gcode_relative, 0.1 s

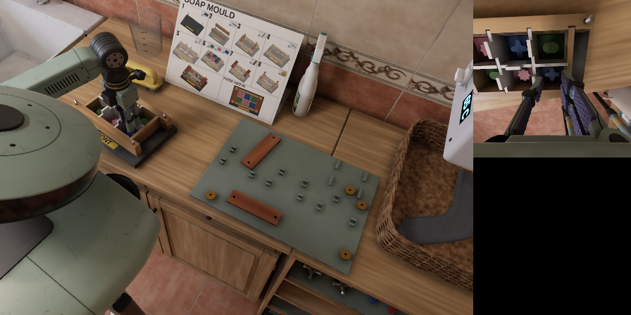R 482 226 101, 0 0 -100, -7 -100 0, 32. Base. Camera 71 -371 911, 50 27 -82, 56 -82 7

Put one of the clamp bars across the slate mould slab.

G91 G1 X7.3 Y-12.5 Z7.6 A0.0 B0.0 C0.0 S57.0
